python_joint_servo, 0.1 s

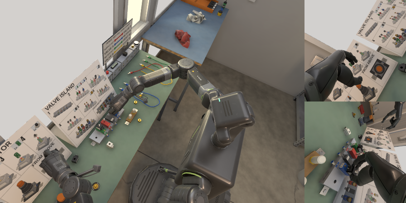R joints 81 45 -94 96 87 -33 -53, 543 -112 82, 50 1 -87, -2 100 0, 21, tips 15 28 124, 24 64 125, 7 64 125, -10 42 56, -22 42 51. L joints 118 73 -124 113 33 -28 49, 554 323 218, 52 9 -85, -79 44 -43, 49, tips 15 -15 124, 23 -79 125, 7 -79 125, -10 -40 66, -22 -39 59. Torso joints 290. Base. Camera 195 440 1065, 14 -59 -79, -88 -44 17
right.servo_j([1.419, 0.785, -1.642, 1.679, 1.524, -0.579, -0.920])
right.gripper.move(0.021)
right.move_thumb(0.015, 0.028, 0.124)
right.move_index(0.024, 0.064, 0.125)
right.move_middle(0.007, 0.064, 0.125)
right.move_ring(-0.010, 0.042, 0.056)
right.move_little(-0.022, 0.042, 0.051)
left.servo_j([2.053, 1.268, -2.170, 1.979, 0.583, -0.487, 0.848])
left.gripper.move(0.049)
left.move_thumb(0.015, -0.015, 0.124)
left.move_index(0.023, -0.079, 0.125)
left.move_middle(0.007, -0.079, 0.125)
left.move_ring(-0.010, -0.040, 0.066)
left.move_little(-0.022, -0.039, 0.059)
torso.move(0.290)
base.move(0.000, 0.000, 0.000)

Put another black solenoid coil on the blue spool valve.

right.servo_j([1.419, 0.785, -1.642, 1.679, 1.524, -0.579, -0.919])
right.gripper.move(0.023)
right.move_thumb(0.015, 0.027, 0.124)
right.move_index(0.024, 0.066, 0.125)
right.move_middle(0.007, 0.066, 0.125)
right.move_ring(-0.011, 0.043, 0.055)
right.move_little(-0.021, 0.042, 0.051)
left.gripper.move(0.030)
left.move_thumb(0.016, -0.025, 0.123)
left.move_index(0.023, -0.073, 0.125)
left.move_middle(0.007, -0.074, 0.124)
left.move_ring(-0.010, -0.040, 0.065)
left.move_little(-0.021, -0.039, 0.059)
